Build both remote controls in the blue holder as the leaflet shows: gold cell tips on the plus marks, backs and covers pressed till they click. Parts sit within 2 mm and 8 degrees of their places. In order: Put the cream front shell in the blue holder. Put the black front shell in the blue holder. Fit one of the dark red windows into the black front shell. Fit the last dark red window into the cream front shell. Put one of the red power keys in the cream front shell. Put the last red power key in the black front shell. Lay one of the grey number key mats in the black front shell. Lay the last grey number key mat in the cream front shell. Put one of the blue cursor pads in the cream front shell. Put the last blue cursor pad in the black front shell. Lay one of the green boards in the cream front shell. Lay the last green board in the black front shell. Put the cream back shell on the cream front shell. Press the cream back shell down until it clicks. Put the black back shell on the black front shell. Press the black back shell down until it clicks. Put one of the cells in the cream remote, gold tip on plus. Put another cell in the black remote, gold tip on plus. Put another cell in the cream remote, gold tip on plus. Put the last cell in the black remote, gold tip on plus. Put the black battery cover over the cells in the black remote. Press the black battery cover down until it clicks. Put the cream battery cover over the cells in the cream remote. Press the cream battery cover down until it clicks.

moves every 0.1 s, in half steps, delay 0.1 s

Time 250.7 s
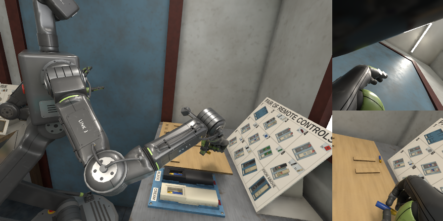C520 R540591387488597521563492577000t518535606i519556608m507543567r490541559l479540554e466571329 L408544483582451529549587508096t515512623i521394624m504394625r487393622l472396602e308587459

R423504410505446503500
R425510412505444503500
R426514413507446505500
R434522422507452505500e477474467
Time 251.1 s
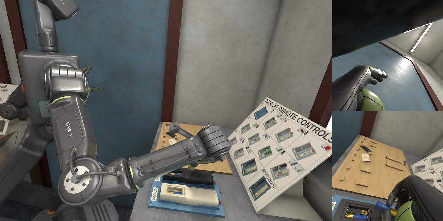C520 R523592368480596519528487595000t518535606i519556608m507543567r490541559l479540554e459571325 L408544483582451529549587508096t515512623i521394624m504394625r487393622l472396602e308587459

R447528437504460505500e480456459
R467532460501474504500e489460470
R485532483500488503500e493474483
R495522497e498486491
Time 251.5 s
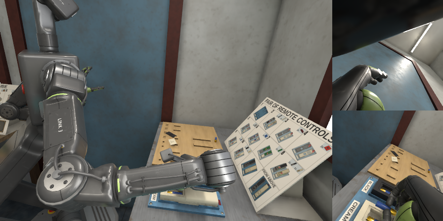C520 R513598356473595517505484599000t518535606i519556608m507543567r490541559l479540554e456564318 L408544483582451529549587508096t515512623i521394624m504394625r487393622l472396602e308587459

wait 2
R501498502
hold
R503504503499498498500
R503510503
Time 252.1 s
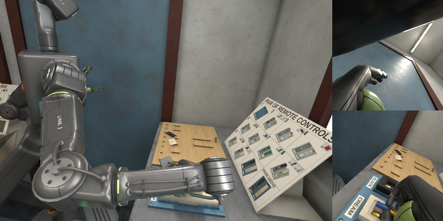C520 R513600355473595516504484599000t518535606i519556608m507543567r490541559l479540554e456563318 L408544483582451529549587508096t515512623i521394624m504394625r487393622l472396602e308587459

R501508504
R500504503
hold
hold
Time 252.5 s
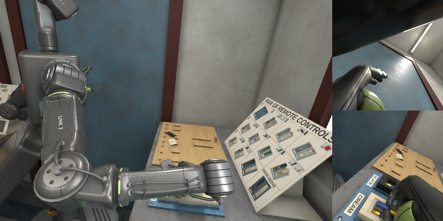C520 R513602355473595516503485599000t518535606i519556608m507543567r490541559l479540554e456563318 L408544483582451529549587508096t515512623i521394624m504394625r487393622l472396602e308587459

R500500503
hold
hold
R500502506
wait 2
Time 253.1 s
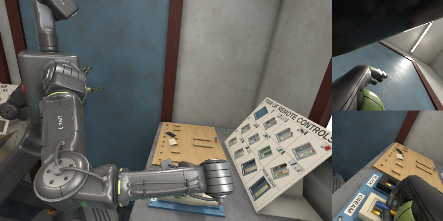C520 R513602356473595515503485599000t518535606i519556608m507543567r490541559l479540554e456563318 L408544483582451529549587508096t515512623i521394624m504394625r487393622l472396602e308587459

R500500503
hold
R500502503502504496500
R500502503501512489500
R498502501499512490500
